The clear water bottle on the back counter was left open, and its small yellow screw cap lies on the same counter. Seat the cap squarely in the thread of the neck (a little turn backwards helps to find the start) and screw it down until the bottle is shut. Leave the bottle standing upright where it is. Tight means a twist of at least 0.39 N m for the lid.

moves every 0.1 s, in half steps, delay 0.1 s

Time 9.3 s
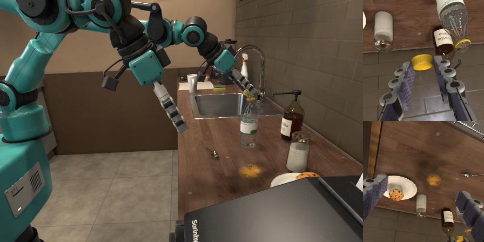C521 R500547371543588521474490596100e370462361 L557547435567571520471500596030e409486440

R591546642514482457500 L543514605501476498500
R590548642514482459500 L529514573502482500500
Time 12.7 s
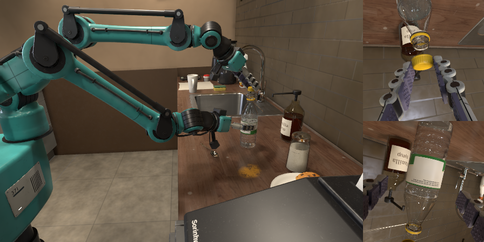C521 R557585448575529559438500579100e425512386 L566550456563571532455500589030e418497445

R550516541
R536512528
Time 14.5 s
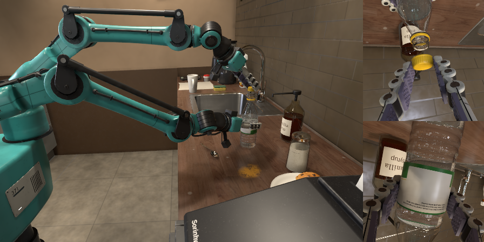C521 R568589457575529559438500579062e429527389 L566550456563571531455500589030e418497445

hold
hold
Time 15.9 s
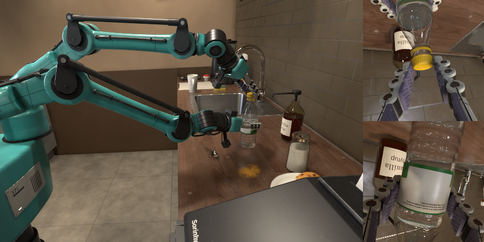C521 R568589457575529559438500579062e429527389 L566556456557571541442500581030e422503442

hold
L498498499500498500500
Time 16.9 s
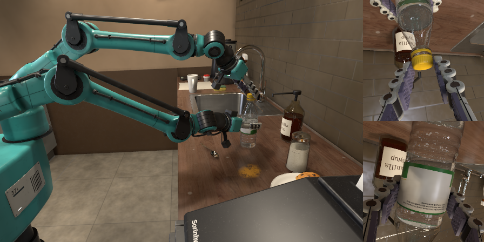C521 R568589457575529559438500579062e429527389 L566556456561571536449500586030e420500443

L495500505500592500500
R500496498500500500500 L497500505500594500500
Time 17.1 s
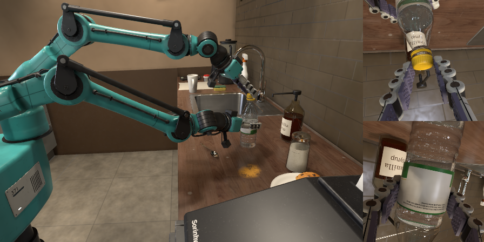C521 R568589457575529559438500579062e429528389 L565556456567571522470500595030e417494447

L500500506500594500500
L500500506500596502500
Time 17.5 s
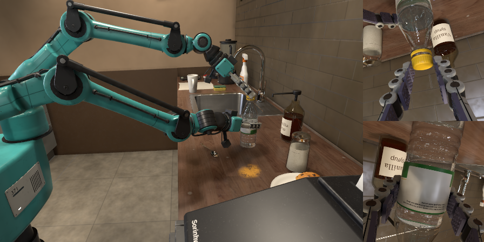C521 R568589457575530559438500579062e429528389 L565556457569571486519500598030e416493457

L500498502500566500500
L498498500500544500500
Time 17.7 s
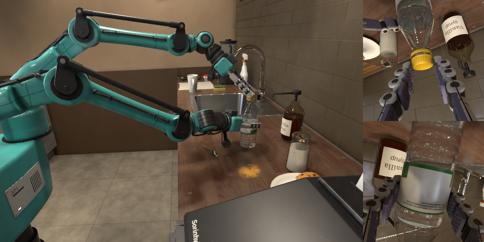C521 R568589457575530559438500579062e429528389 L566556458564571470542500591030e419499462

hold
hold
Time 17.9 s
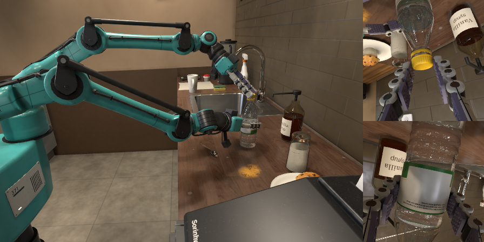C521 R568589457575530559438500579062e429527389 L566556458559571461555500584030e422505464

hold
hold
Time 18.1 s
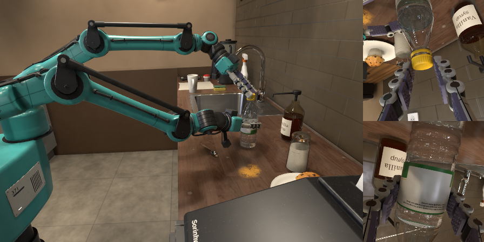C521 R568589457575529559438500579062e429527389 L566556458558571459558500581030e423506465

hold
L498498499500500500515
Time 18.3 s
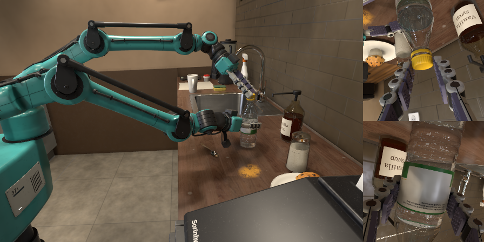C521 R568589457575529559438500579062e429527389 L566556458557571459559500581030e423506465

hold
hold
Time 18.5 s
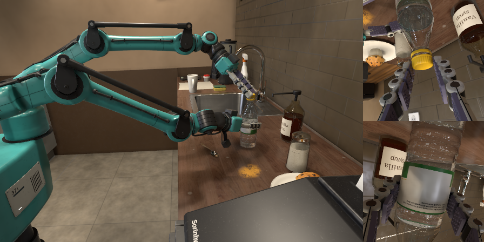C521 R568589457575529559438500579062e429527389 L566556458557570458559500581031e423506465

R498496499
L497496497500496500500
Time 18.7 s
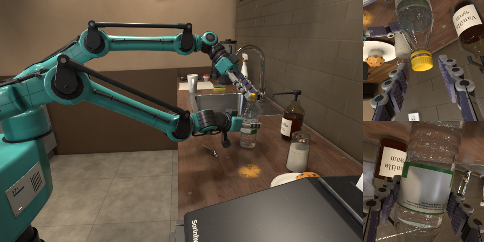C521 R568589457575529559438500579062e429527389 L566557458557571458559500581045e423506465

L495496497500480500500
L493498496500460500500
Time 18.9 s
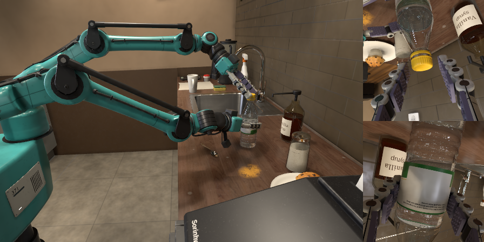C521 R568589457575529559438500579062e429527389 L566557458558571459558500581045e423506465

L490498494502430501500
L490498492502408501500
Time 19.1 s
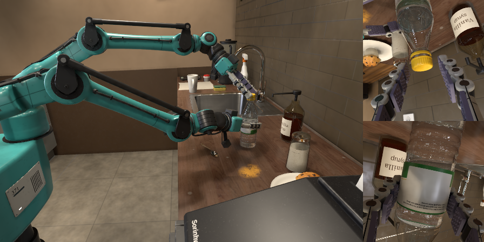C521 R568589457575529559438500579062e429527389 L566557458561571463552500586045e421502464

L493494487502396500500
L495492487501392498500
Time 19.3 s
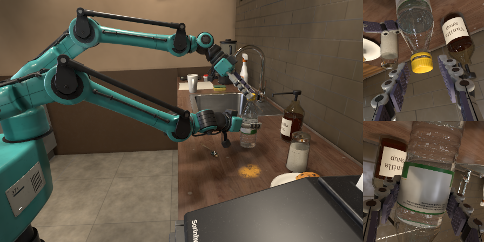C521 R568589457575529559438500579062e429527389 L565558458566572478532501595045e417495459

L499490486501388498500
L501490487501386498500
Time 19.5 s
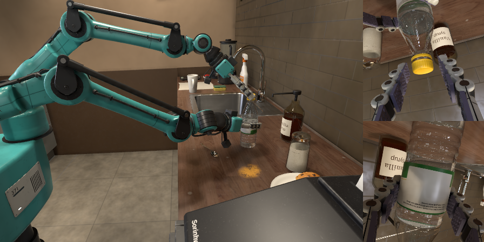C521 R568589457575529559438500579062e429527389 L565558457569572497504500600045e415492454

L503488489503394495500
L502488491505412495500
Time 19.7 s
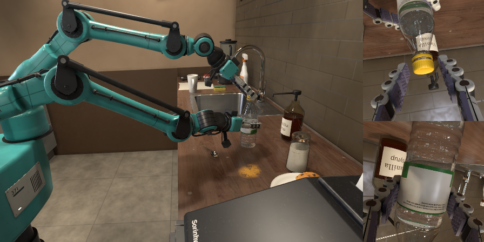C521 R568589457575529559438500579062e429527389 L565558456567572517474501597045e416494449

L499490494505438495500
hold
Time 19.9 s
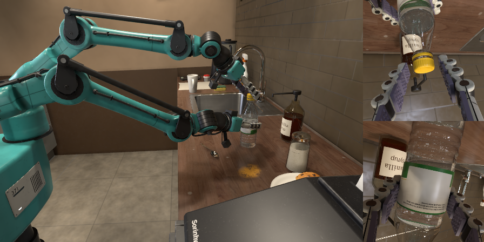C521 R568589457575529559438500579062e429527389 L565557455560572534450500587045e420499444

hold
hold
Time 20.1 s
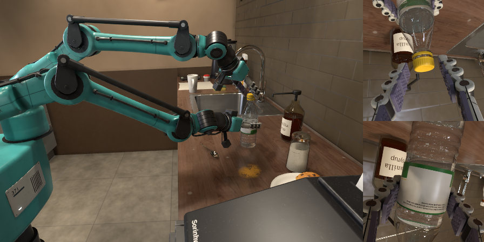C521 R568589457575529559438500579062e429527389 L565557455556571543439500580045e422504441

L498496499
hold
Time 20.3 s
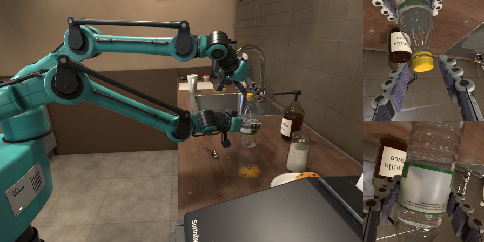C521 R568589457575529559438500579062e429527389 L565557455556570544438500578045e423505441

L498496499500500500460
L498496499500500500460
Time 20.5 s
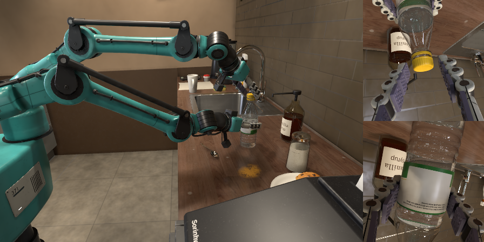C521 R568589457575529559438500579062e429527389 L565557455555570544438500578045e423505441

L498496499500500500460
L498496499500500500490
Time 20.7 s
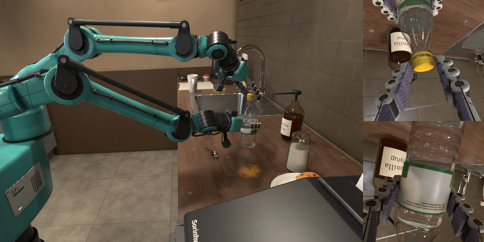C521 R568589457575529559438500579062e429527389 L565557455555570544437500578031e423505441

L498496499500502500490
L496496501500512500490
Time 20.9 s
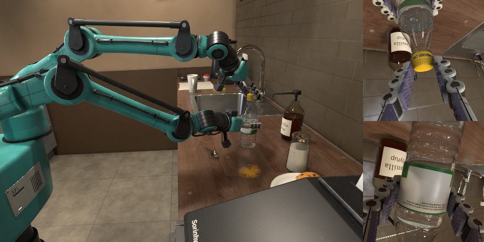C521 R568589457575529559438500579062e429527389 L565557455555570544437500578030e423505441

L496496501500528500500
L497496503499552502500
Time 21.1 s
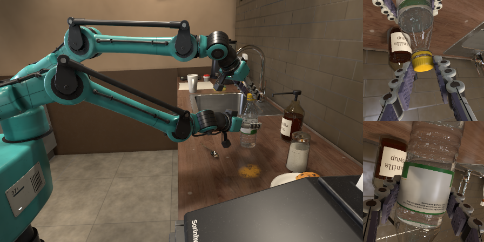C521 R568589457575529559438500579062e429527389 L565557455556570544439500579030e423505441

L495498505499572502500
L496498507500586502500
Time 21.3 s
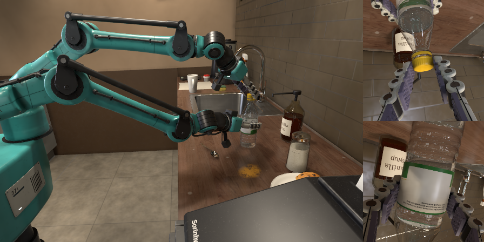C521 R568589457575529559438500579062e429527389 L565557455560571537448500585030e420500443

L496498507500590500500
L498498507500592500500
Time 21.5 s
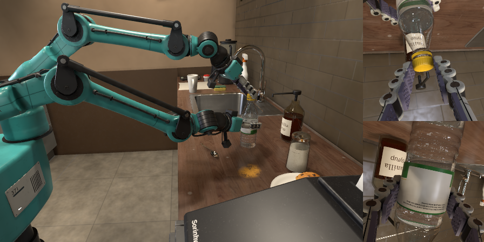C521 R568589457575529559438500578062e429528389 L565557456566571523468500595030e417494447

L498498509500594500500
L500498508500594500500
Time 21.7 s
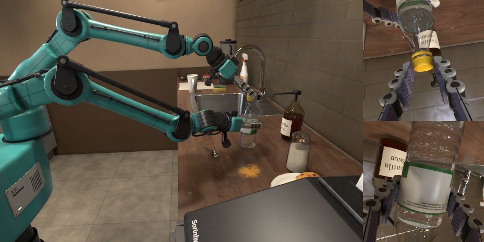C521 R568589457575529559438500578062e429528389 L565557457570571506492500600030e415492452

L502498508500594500500
L501496506500584500500
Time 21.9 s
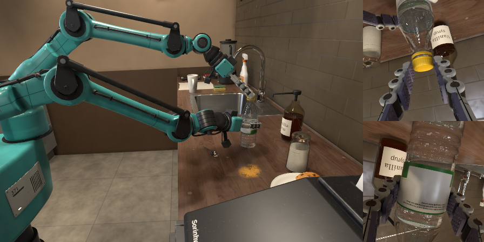C521 R568589457575529559438500579062e429528389 L565557457569571488517500599030e415493457

L501496504500570500500
R497496497 L500496500500548498500
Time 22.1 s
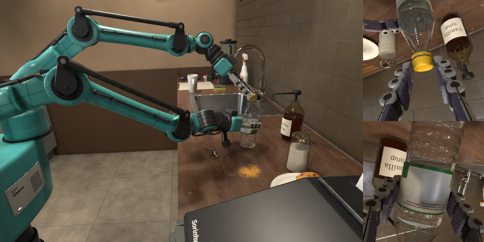C521 R568589457575529559438500579062e429528389 L565557458564571471540500592030e418498461

L498496499
hold
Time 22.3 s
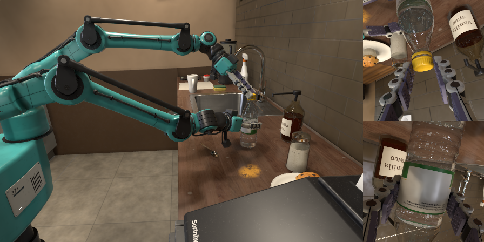C521 R568589458575529559438500579062e429527389 L566557458559571461554501584030e422504464

L497496497502504500500
hold
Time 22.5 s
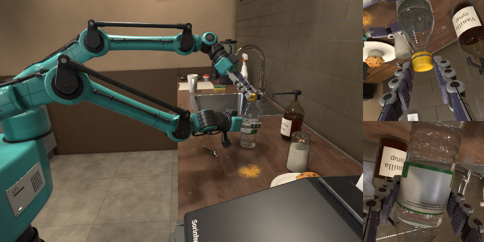C521 R568589457575529559438500579062e429527389 L566557459557571459558500581030e423506465

hold
hold
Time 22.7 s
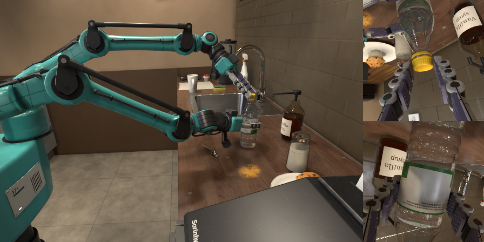C521 R568589457575529559438500579062e429527389 L566557458557571459559500581030e423506465

L498496499500500500515
hold
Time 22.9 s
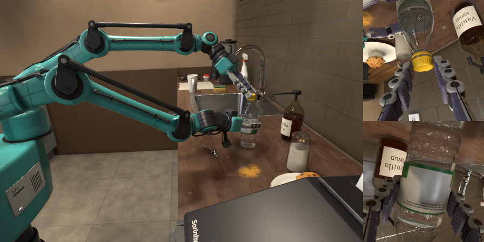C521 R568589457575529559438500579062e429527389 L566557458557571459559500581030e423506465

hold
hold
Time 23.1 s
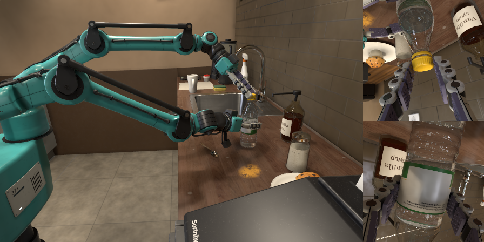C521 R568589457575529559438500579062e429527389 L566557459557571459559500581035e423506465

hold
L495496495500484500500
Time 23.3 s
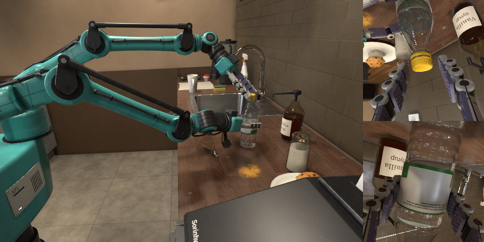C521 R568589457575529559438500579062e429527389 L566557459557571459559500581046e423507465

L494496493500464500500
L494496491502434500500
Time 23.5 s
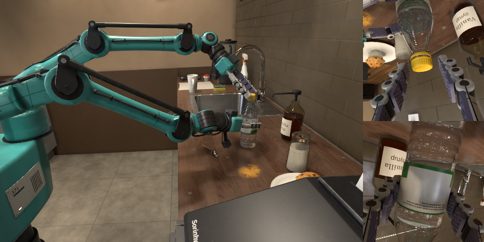C521 R568589457575529559438500579062e429527389 L566557459557571459557500582046e423506465

L493496489502410500500
L495496487502396500500
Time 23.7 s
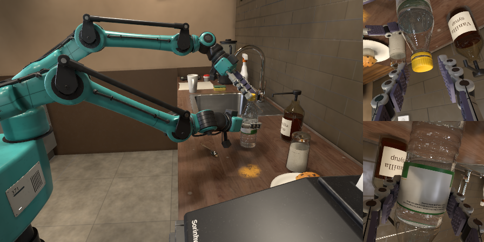C521 R568589457575529559438500579062e429527389 L565557458562571468545501589046e420500462

L495494487501388498500
L499492486501386498500
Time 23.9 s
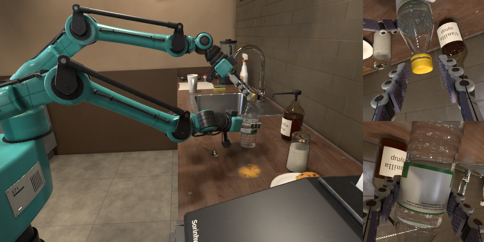C521 R568589457575529559438500579062e429528389 L565558458568572486520500598046e416494457

L500490485501384498500
L503488487503394495500
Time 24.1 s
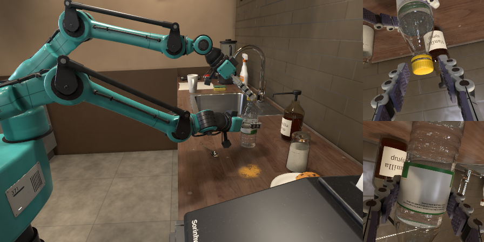C521 R568589457575529559438500579062e429528389 L565558457569572506491500600046e415492452

L502486491503410495500
L499488496505436497500
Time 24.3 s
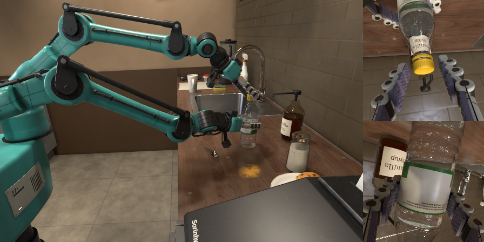C521 R568589457575529559438500579062e429527389 L565558456564573526462500593046e418496446

L498492499503462497500
hold
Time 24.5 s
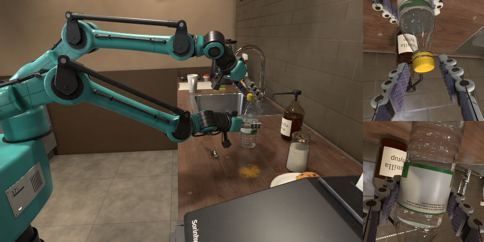C521 R568589457575529559438500579062e429527389 L566557455558572539444500583046e422503442

hold
hold
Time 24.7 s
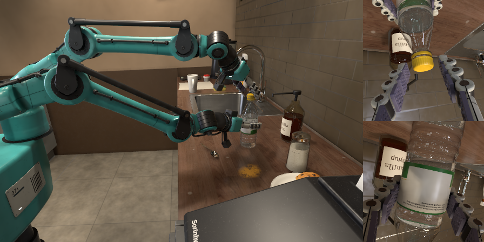C521 R568589457575529559438500579062e429527389 L566557455555571543438500579046e423505441

R498496499
L498496499500500500460
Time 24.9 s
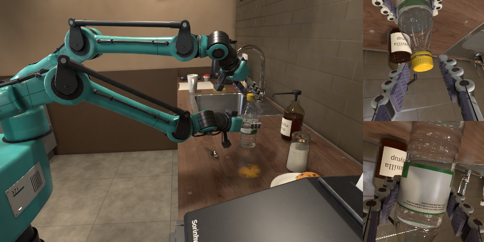C521 R568589457575529559438500579062e429527389 L566557455555571544438500578046e423506441

L498496499500500500460
L498496499500500500460
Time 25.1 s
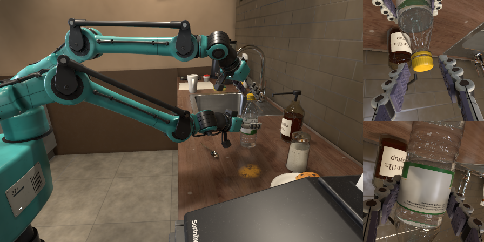C521 R568589457575529559438500579062e429527389 L566557455555571544438500578046e423506441

L498496499500500500466
hold
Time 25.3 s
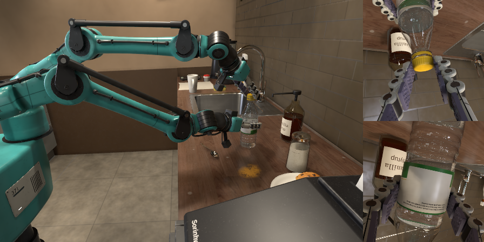C521 R568589457575529559438500579062e429527389 L566557455555571544438500578031e423506441

L496496499500512500500
L494496500500526500500
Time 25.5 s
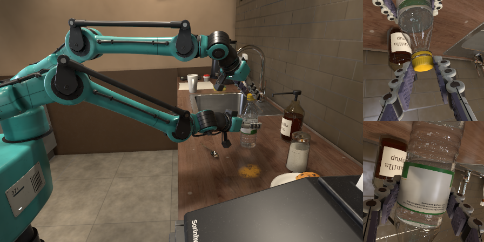C521 R568589457575529559438500579062e429527389 L566557455555571544438500578030e423506441

L494496501500550500500
L493498504500570500500
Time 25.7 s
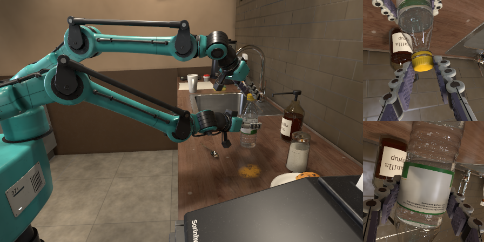C521 R568589457575529559438500579062e429527389 L566557455557571541441500581030e422503442

L493498506500584500500
L494498508500590500500
